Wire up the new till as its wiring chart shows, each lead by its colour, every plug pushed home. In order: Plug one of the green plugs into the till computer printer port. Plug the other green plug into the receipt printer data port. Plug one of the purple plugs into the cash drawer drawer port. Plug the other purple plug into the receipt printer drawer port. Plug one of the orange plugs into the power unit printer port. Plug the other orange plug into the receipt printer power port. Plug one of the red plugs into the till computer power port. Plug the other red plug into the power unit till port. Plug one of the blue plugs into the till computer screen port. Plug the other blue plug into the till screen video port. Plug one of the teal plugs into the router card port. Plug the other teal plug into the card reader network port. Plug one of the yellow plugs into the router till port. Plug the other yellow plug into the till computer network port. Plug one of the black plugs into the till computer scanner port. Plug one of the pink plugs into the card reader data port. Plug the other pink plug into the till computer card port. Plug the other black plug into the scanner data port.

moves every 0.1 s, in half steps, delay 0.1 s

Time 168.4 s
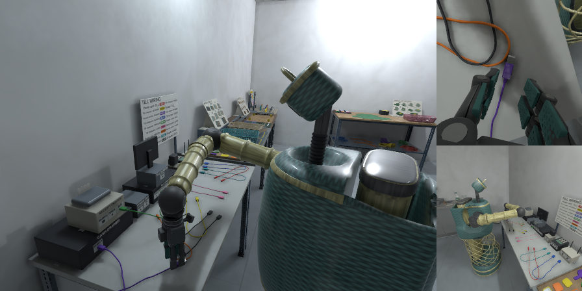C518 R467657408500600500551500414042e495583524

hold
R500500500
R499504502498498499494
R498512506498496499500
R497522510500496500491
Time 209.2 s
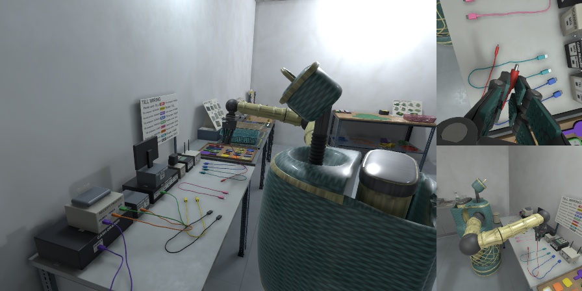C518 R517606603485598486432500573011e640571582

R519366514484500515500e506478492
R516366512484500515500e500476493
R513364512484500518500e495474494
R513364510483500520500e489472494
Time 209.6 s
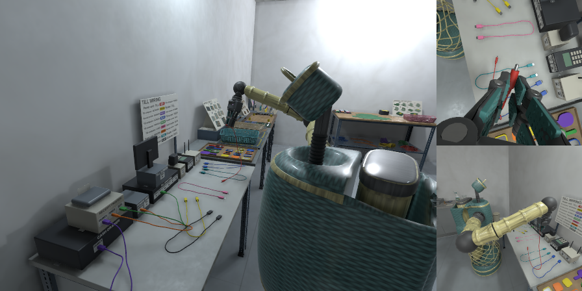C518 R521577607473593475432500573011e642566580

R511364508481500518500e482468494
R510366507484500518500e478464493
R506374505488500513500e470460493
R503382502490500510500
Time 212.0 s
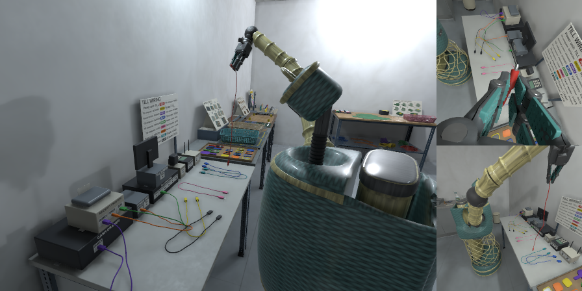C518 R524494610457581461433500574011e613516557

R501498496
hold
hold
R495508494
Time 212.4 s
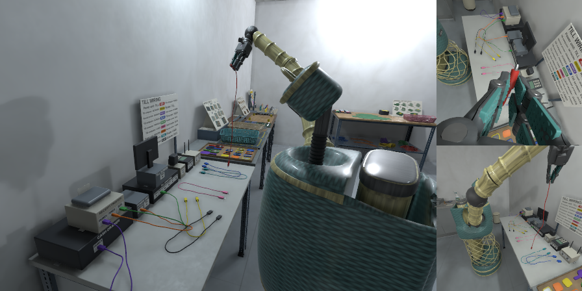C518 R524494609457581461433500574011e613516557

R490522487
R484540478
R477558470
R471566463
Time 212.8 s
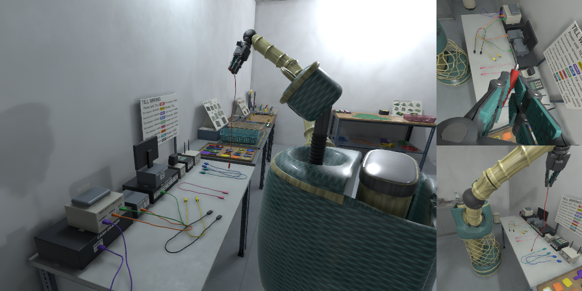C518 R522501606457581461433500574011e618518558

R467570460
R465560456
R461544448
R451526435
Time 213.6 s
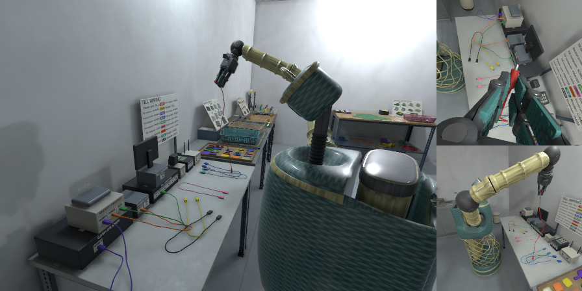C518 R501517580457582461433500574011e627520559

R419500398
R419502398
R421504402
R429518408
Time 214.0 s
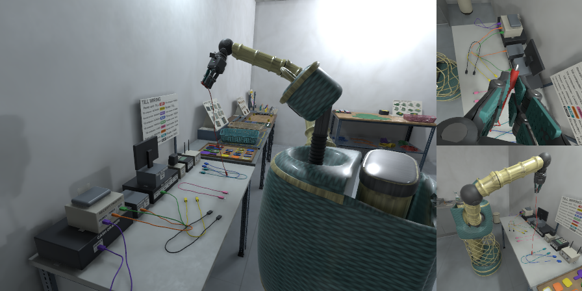C518 R484518559457581461432500574011e619514554

R437538414e472490491
R448560423
R458578433
R466592439
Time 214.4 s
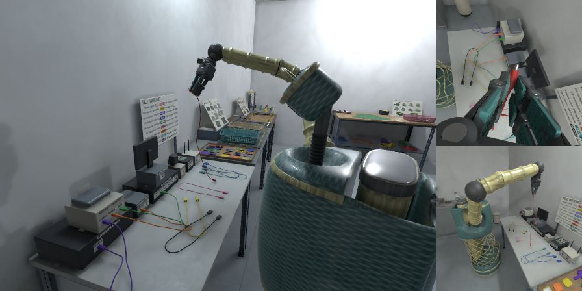C518 R471528541457581461433500574011e612510551

R470604440501502498500
R472612444505504496500
R475616446508506493500
R482618451510510487500e472484484
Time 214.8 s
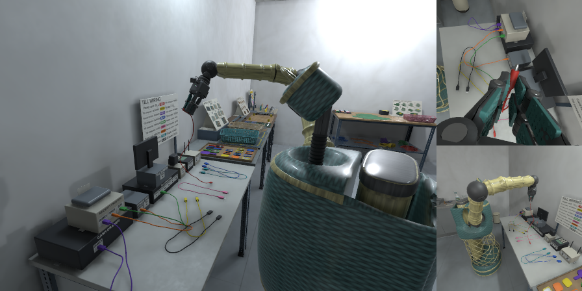C518 R465551529458583463434500575011e610510551

R485620456512514484500
R487624460516518479500
R491624463518520476500
R492624461519522474500
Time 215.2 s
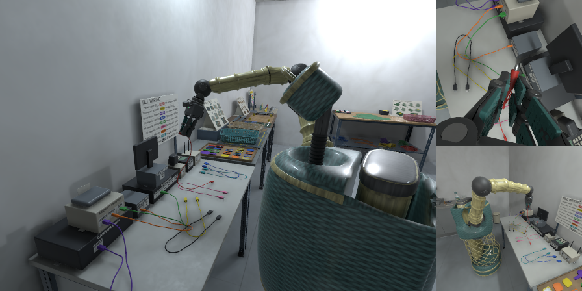C518 R462578520466591476443501582011e601505545

R493624462518522473500
R494624465516522472500e392470423
R493624467516520472500e381482425
R486622469515526474500e372492418
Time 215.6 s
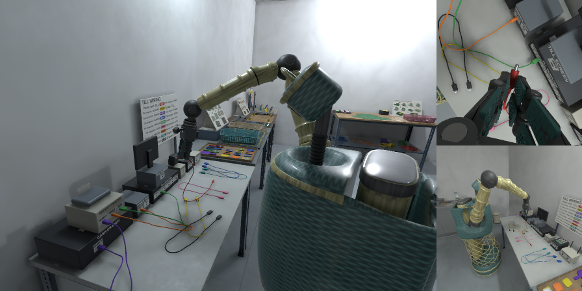C518 R460605512483598492457500590011e581496529

R476618472514532478500e368502410
R460610480516540485500e364512402
R446600492519550492500
R436590502520556497500
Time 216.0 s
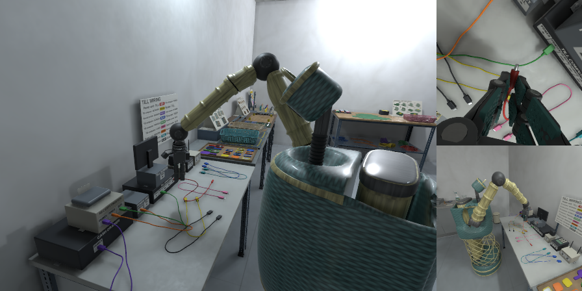C518 R453631507498600505482495598011e552496511

R430582507520560500500
R433574509517554500500
R442570511514540501500e409560441
R457558510510524500500e438554488
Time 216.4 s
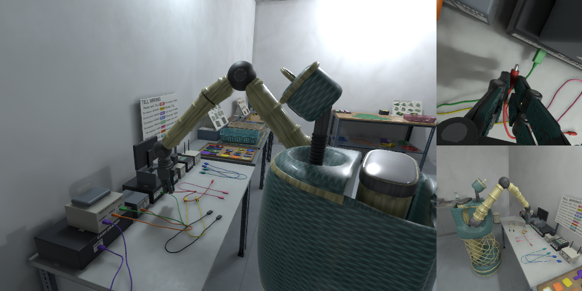C518 R439649508506598517522482596011e524506489

R472542507504510501500e465538513
R486522505e483520512
R494508501e494508505
Re500500503
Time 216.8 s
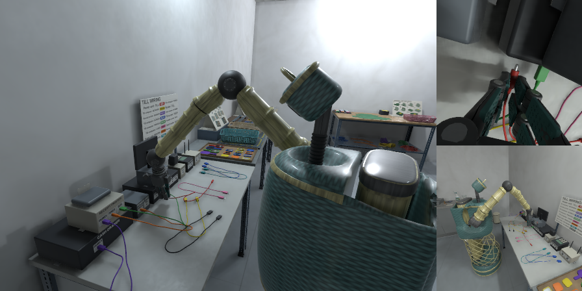C518 R434657510507598520529479593011e515515488

hold
hold
R502498501
hold
R504500505
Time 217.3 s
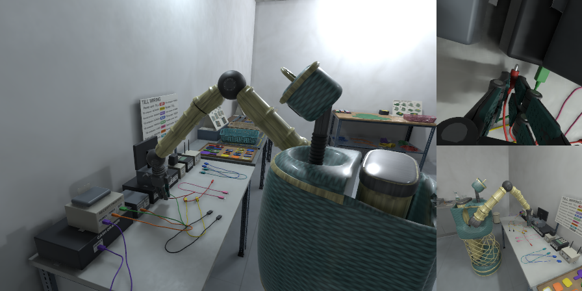C518 R434657510507598520529479593011e515515489

hold
hold
R500498500
hold
hold
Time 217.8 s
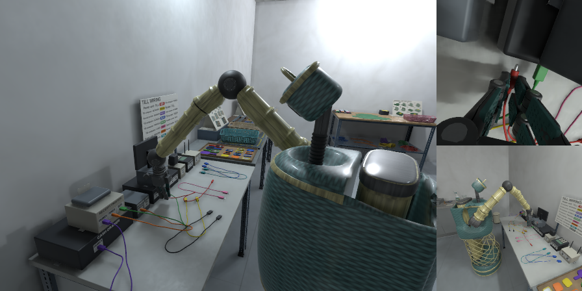C518 R435657511507598520529479593011e515515489

R497500500
R493500500500502500500
R490502500
R489502502
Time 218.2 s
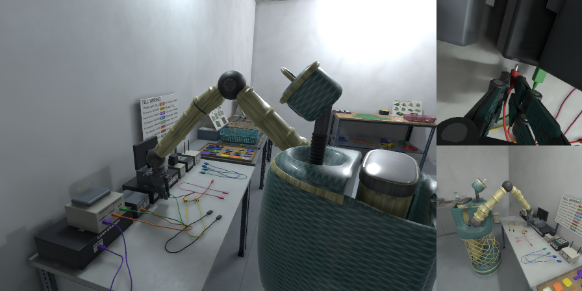C518 R434657511507598520530479593011e515515489

R489500502
R486500502
R486500502
R484500505
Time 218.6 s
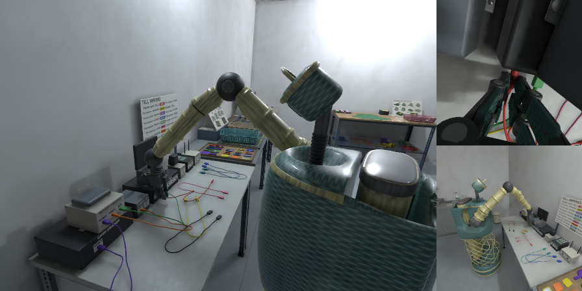C518 R431657511508598520530479593011e513517489

R484498505
R482498504
R482498504
hold
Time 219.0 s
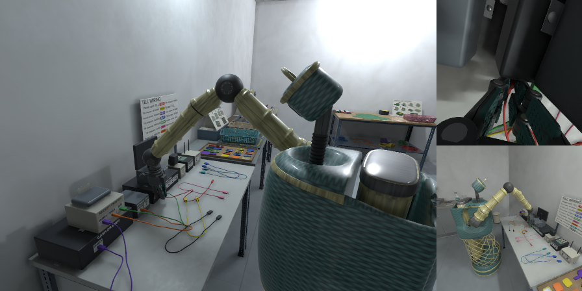C518 R430657512509598519530479593011e512518490

R492498501
R496498499
R498498499
R501498498
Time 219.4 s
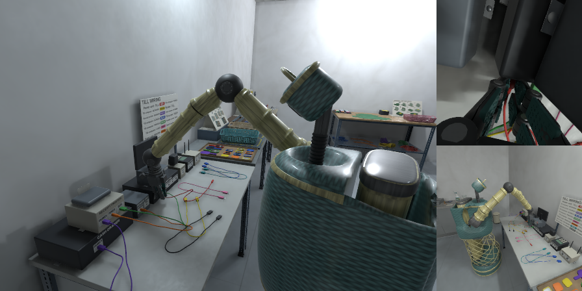C518 R430657512508598520530479593011e512518490

R501498498
hold
R503498500
hold
R503498500500500500514
hold
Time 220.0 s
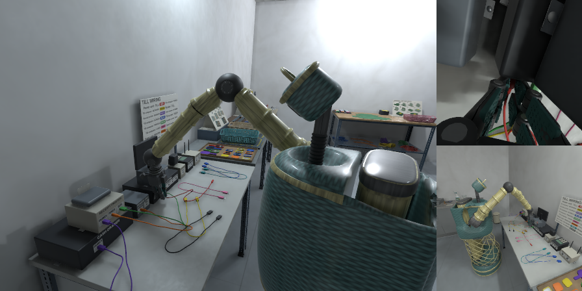C518 R430658512507598520530479593011e513518490

hold
hold
R500498500
R504488498
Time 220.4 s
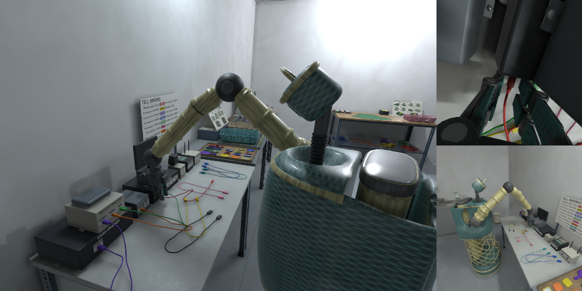C518 R430657512507598520530479593025e513517489

R511472498500500500504
R528456503500506500500
R544446511499512502510
R560444523497518500500
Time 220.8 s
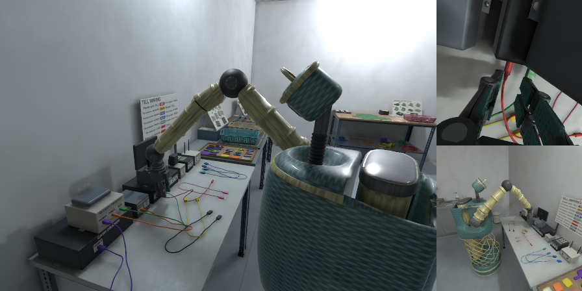C518 R434650512507598520533479592032e517513489

R576446535496526499504e566450522
R581454549494538501500e567456528
R583464560495548504500e564462528
R578478569494556505500e553472530
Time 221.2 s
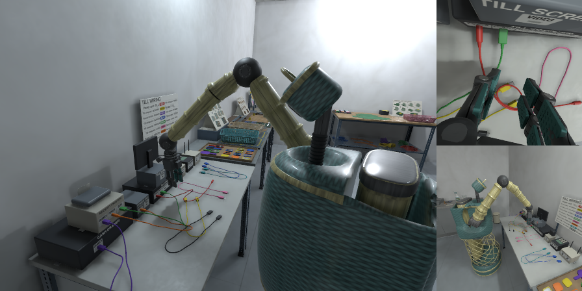C518 R450640521509598515553483583039e530503492

R573488576492564507500e543480533
R570496580492570507500e537486533
R568500582495570506500e534490531
R567500581497570508500
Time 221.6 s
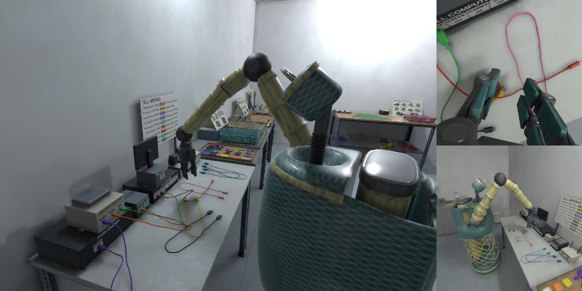C518 R466637537509599505587490549039e541497499

R565500580498570509500
R566508578498566509500
R569518578500558507500
R567532574501546506500
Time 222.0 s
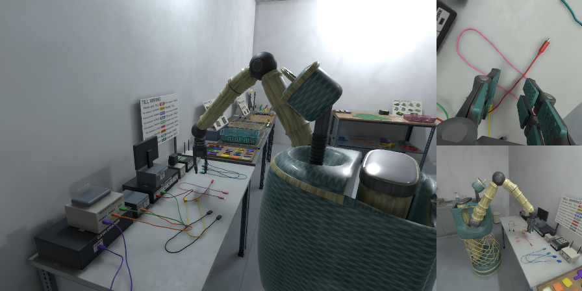C518 R480639555503600500600497500039e548496505

R564546564502534504500
R554556548503522502500
R541558536502514501500
R523552520
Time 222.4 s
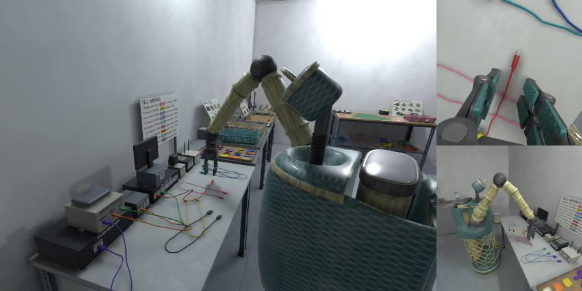C518 R493649567500600500597500477039e550498513

R510542507502502501500
R503524500
R500506500
R500500500
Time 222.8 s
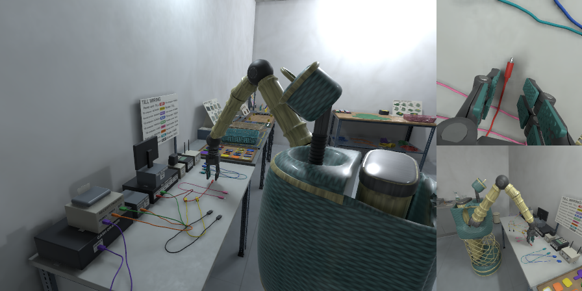C518 R495657569500600500597500475039e548502518

hold
R498500499
hold
hold
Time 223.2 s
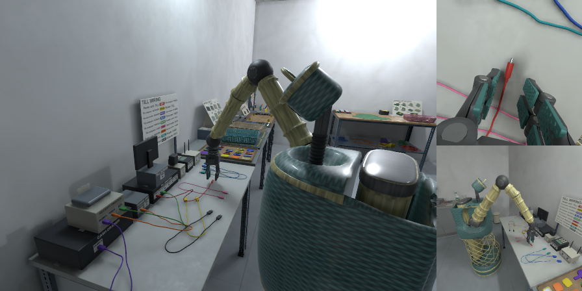C518 R495657569500600500597500475039e547503518

R497500498
hold
hold
hold
R499512502500498500493
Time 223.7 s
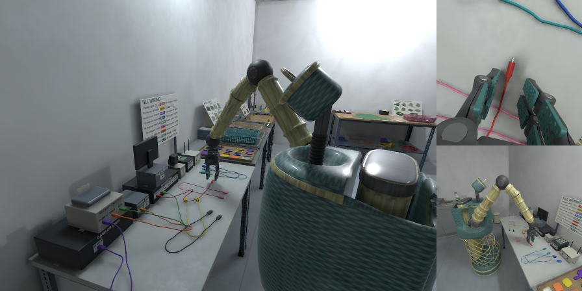C518 R495657569500600500597500475039e547503518

R496524505501496498489
R496534505500494497500e489522522
R498534503e491522526
R502532501e490518520
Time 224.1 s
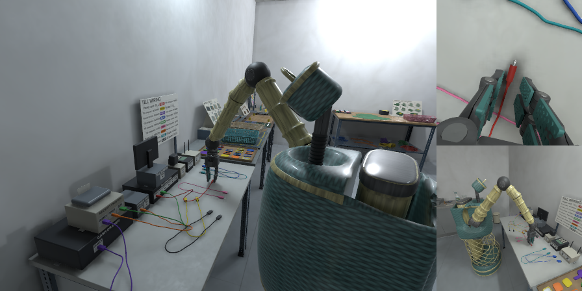C518 R494661570501600500597499477028e545506521

R500524500e489514512
R498514499e494508505
R500506497e497504500
Re496502499
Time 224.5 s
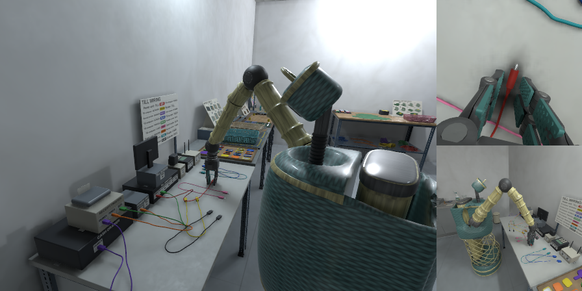C518 R494666570501600500598499478028e544508524

R500506497500500500490
R500506497500500500490
R500506497500500500490
R498506499501500498482
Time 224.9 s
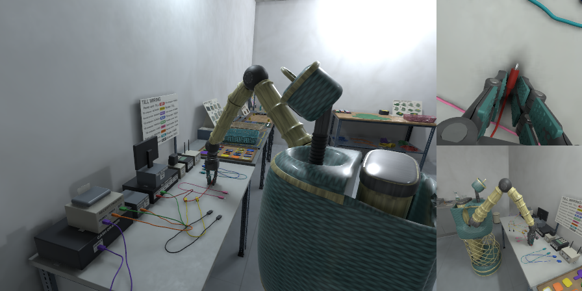C518 R494666570500600500598500478018e544508524

hold
R500504500
R503504500
hold
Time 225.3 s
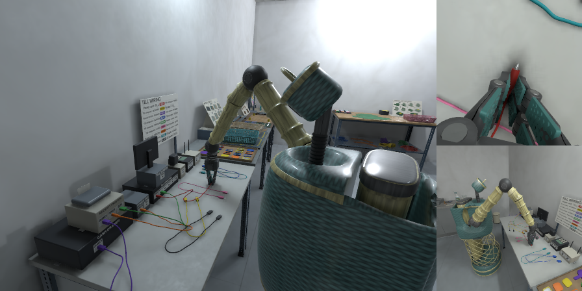C518 R494666570501600500598499478010e543509524

hold
R501488498
R500468497500498500500
R490436487502494501500
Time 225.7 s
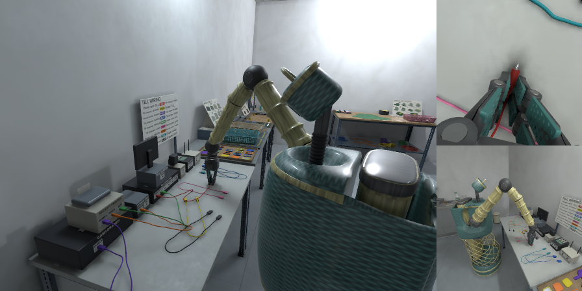C518 R494665570501600500598499478010e544508523

R481412476500492500500
R473400467498488499500
R468400463498484499500
R466402459500482500500
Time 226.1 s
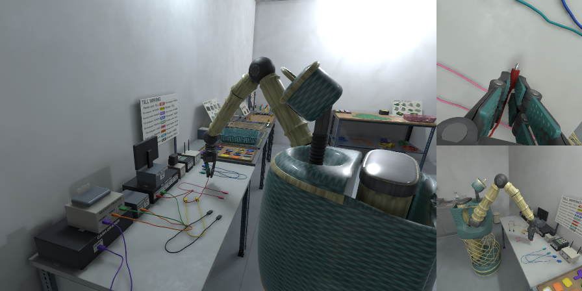C518 R490648566500600500599500484010e550499514

R462406454500480500500
R457416445500474500500e531472463
R450428434498464499500
R442446424498456499500
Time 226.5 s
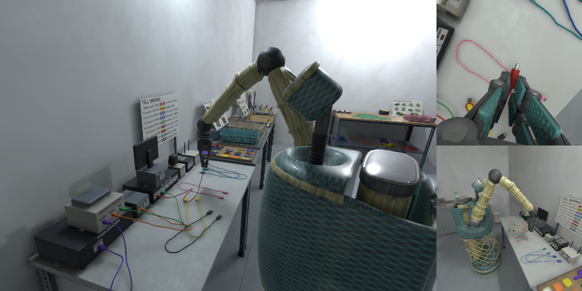C518 R482628555500600501600500500010e556491503

R438460416498450499500
R436478412499446502500
R436492412499442502500
R436500409497442500500
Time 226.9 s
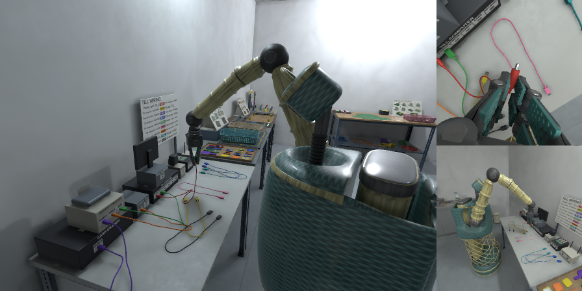C518 R469619538501600501593499536010e557489498

R434502408498442499500e476514509
R433508409500442500500
R435516410499444502500
R437534414497450500500
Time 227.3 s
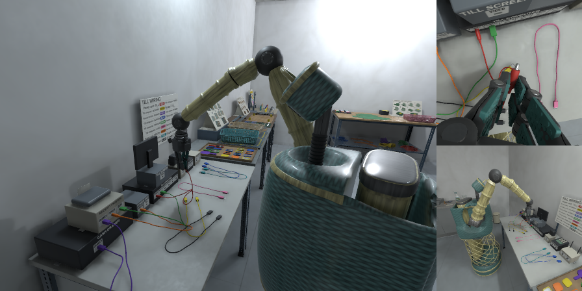C518 R455619518501600501569499572010e551491498

R438548423499458502500
R441566435499468502500
R445580443499478502500
R452590451500484500500
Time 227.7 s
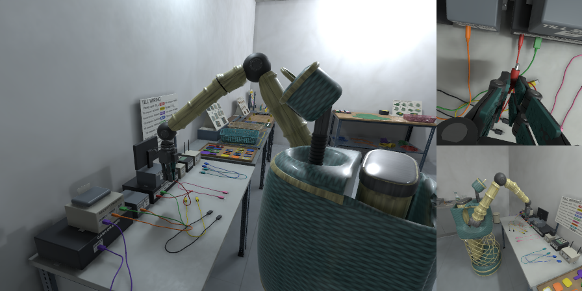C518 R442629501501600500542499591010e538499497

R454592458500486500500
R459588469499490502500e434556498
R463580479500494503500e443552502
R473562492e458542503
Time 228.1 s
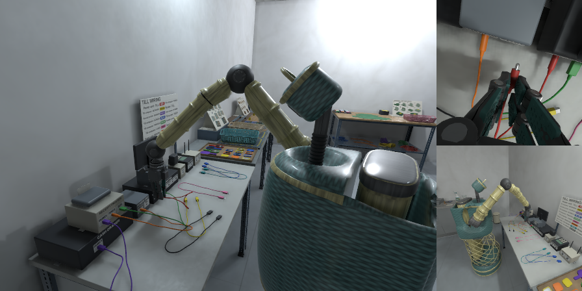C518 R432648492502600500532500595010e522511495

R483542500e472530501
R493522502e487516500
Re496504499
R500500503
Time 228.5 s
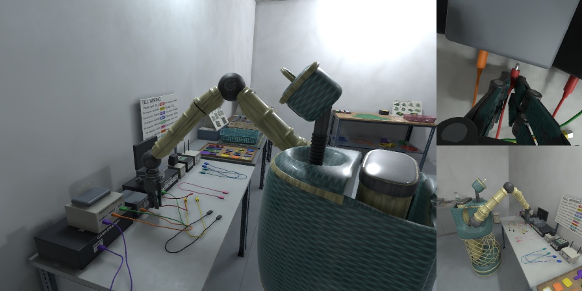C518 R428658491501600500531500595010e515517495

hold
hold
R502500501
R503500502
hold
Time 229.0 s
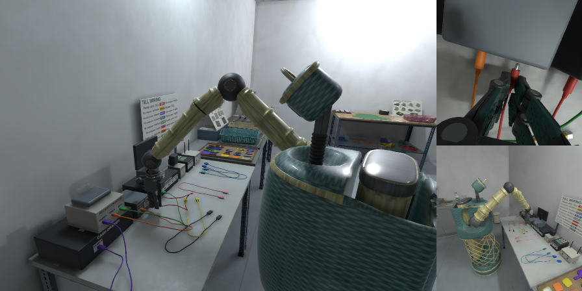C518 R428658491500600500531500595010e515517496

R502500501
hold
hold
R497500498
R495500496
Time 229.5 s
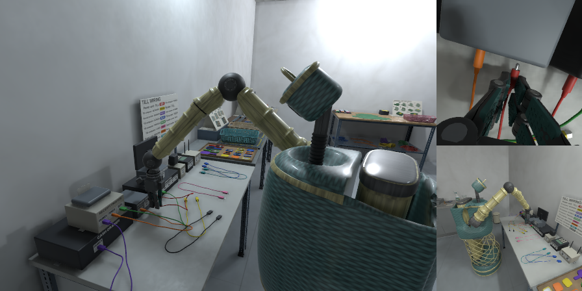C518 R428658492500600500531500595010e515517496

R492500497
R488500499
R486500502
R488500503
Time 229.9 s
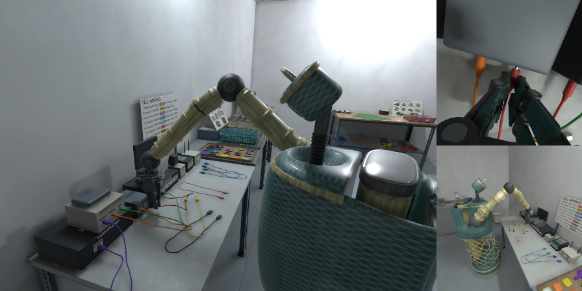C518 R426658491501600500531500595010e514518495

R486500505
R485500504
R482500504
R482502504
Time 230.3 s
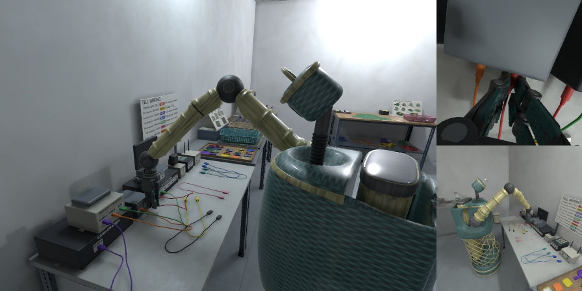C518 R425658492501600500531500595010e513520496

R488502503500498503500
hold
R492500501
R496500499
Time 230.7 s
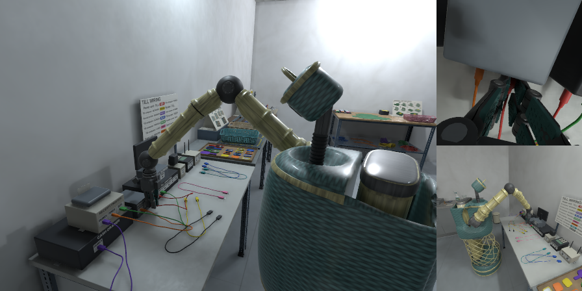C518 R424658492501600500531500595010e513520496

R498500499
R501500498
hold
R501500498
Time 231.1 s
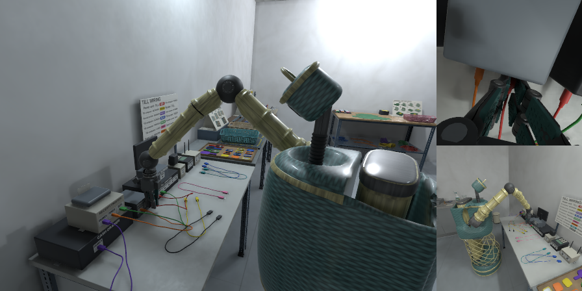C518 R424658492500600500531500595010e513520496

R503500500
hold
R501500498498500499515
hold
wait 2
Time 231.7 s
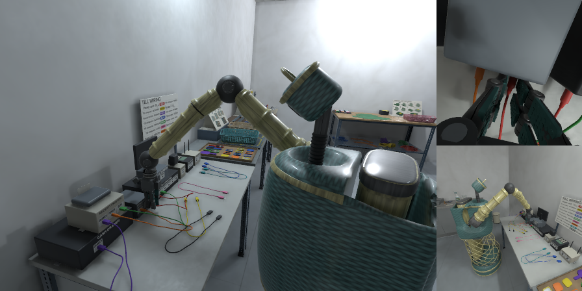C518 R424658492500600500531500595025e513520496

R503496500
R507484500
R513468502500500500504
R528456513502502501500
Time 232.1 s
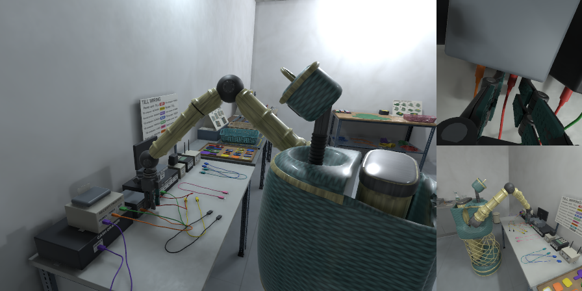C518 R425657492501600500531500595025e514519496

R539452527500502500506
R552452547500502500500
R562456564500504500507
R566458575500504500500
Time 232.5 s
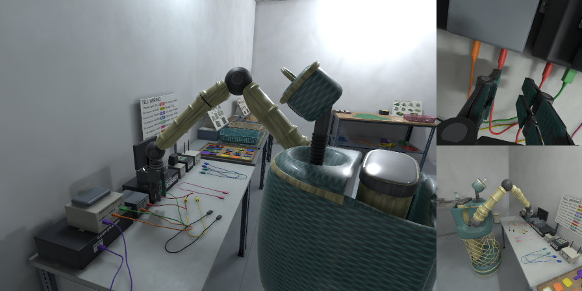C518 R433647498500600500532500595036e524510499

R567458581500504500504
R564464588500506500500e569472548
R558472592502506501500e564482551
R552480600502508501500
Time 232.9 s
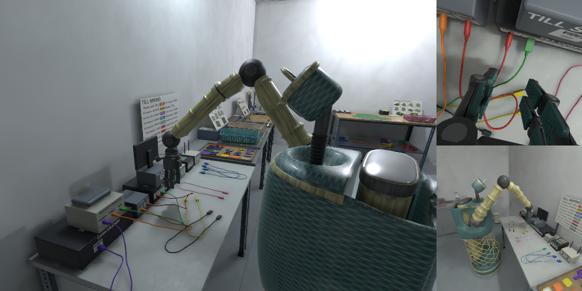C518 R447638515499600500535500594047e539502508

R547486603502508501500
R540492606502508501500
R535498607502508501500
R533500608502508501500
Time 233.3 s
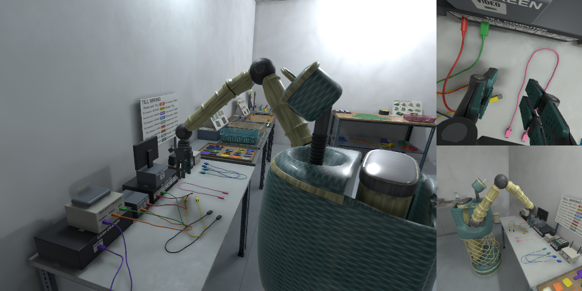C518 R457635537497600501540501592047e551501519

R533500608502508501500
R535500607502510501500e533516550
R533500608503510502500e531518549
R533500608503508502500e531520546
